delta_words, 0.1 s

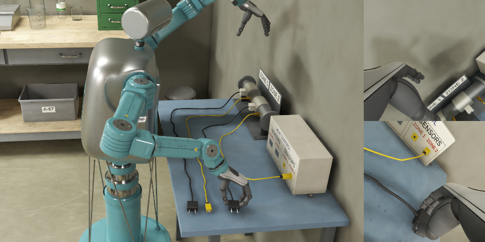R 193 925 1193, -3 99 -10, 100 3 4, 30, tips 15 26 124, 21 70 125, 4 71 125. L 305 540 1813, 0 100 0, -99 0 -12, 96, tips 15 12 123, 21 -106 124, 4 -106 125. Base. Camera 953, 1 47 88, 100 -3 0

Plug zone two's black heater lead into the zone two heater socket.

R right 5 up 25 away 8 tipaway 3 ccw 3 tipleft 5 close 15t503528490i499482495m500489496 L right 0
